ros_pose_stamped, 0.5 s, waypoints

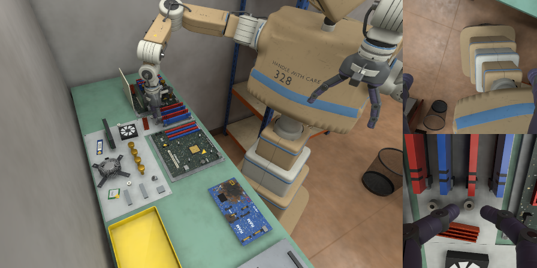R 376 -465 33, 0 0 -100, 38 92 0, 23, tips 0 -20 146, 0 19 147. L 279 152 352, 0 0 -100, 0 -100 0, 126, tips 0 75 146, 0 -74 147. Base. Camera 867 159 719, -56 -43 -71, -63 78 3
right_pose: {position: {x: 0.3759, y: -0.4650, z: 0.0330}, orientation: {x: -0.194, y: -0.981, z: -0.001, w: 0.001}}
right_gripper: {position: 0.0227}
right_thumb: {thumb_x: 0.0000, thumb_y: -0.0198, thumb_z: 0.1462}
right_index: {index_x: 0.0000, index_y: 0.0194, index_z: 0.1465}
left_pose: {position: {x: 0.2787, y: 0.1522, z: 0.3523}, orientation: {x: -1.000, y: 0.000, z: 0.000, w: 0.001}}
left_gripper: {position: 0.1261}
left_thumb: {thumb_x: 0.0000, thumb_y: 0.0746, thumb_z: 0.1460}
left_index: {index_x: 0.0000, index_y: -0.0740, index_z: 0.1466}
base: {forward: 0.0000, left: 0.0000, turn_left: 0.000}

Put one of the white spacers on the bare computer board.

right_pose: {position: {x: 0.3765, y: -0.4667, z: 0.0210}, orientation: {x: -0.201, y: -0.980, z: 0.001, w: -0.002}}
right_gripper: {position: 0.0225}
right_thumb: {thumb_x: 0.0000, thumb_y: -0.0201, thumb_z: 0.1463}
right_index: {index_x: 0.0000, index_y: 0.0192, index_z: 0.1472}
left_pose: {position: {x: 0.2787, y: 0.1525, z: 0.3524}, orientation: {x: -1.000, y: 0.000, z: 0.000, w: 0.000}}
